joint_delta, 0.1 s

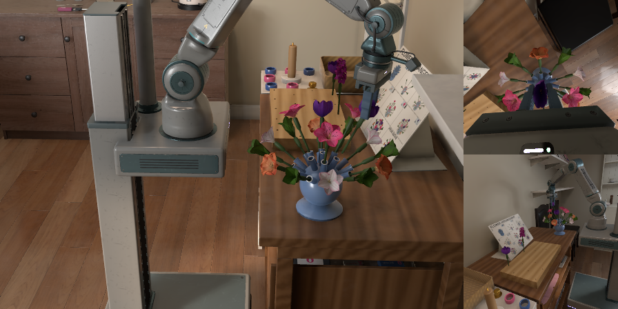R joints 6 27 -27 91 13 69 -6, 520 -217 311, -6 4 -100, -50 -87 0, 24. Torso joints 530. Base. Camera 242 -1600 889, -3 89 -45, 100 4 0

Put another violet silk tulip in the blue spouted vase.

R491492502535499473503491 B500500500
